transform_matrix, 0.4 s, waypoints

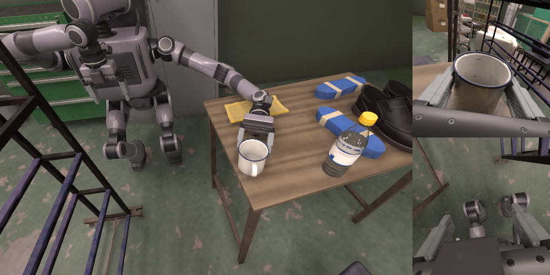R 399 60 872, 0 0 -100, 0 -100 0, 94. L 640 503 781, 90 -40 -18, -41 -91 1, 79. Camera 1018 329 1238, -70 6 -71, 13 99 -5
right matrix: 1.000 -0.001 0.000 0.399 -0.001 -1.000 0.000 0.060 0.000 0.000 -1.000 0.872; gripper: 0.094
left matrix: 0.173 -0.406 0.897 0.640 -0.065 -0.914 -0.401 0.503 0.983 0.011 -0.184 0.781; gripper: 0.079

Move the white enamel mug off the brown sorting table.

left matrix: 0.164 -0.374 0.913 0.650 -0.053 -0.927 -0.371 0.511 0.985 0.013 -0.172 0.786; gripper: 0.069
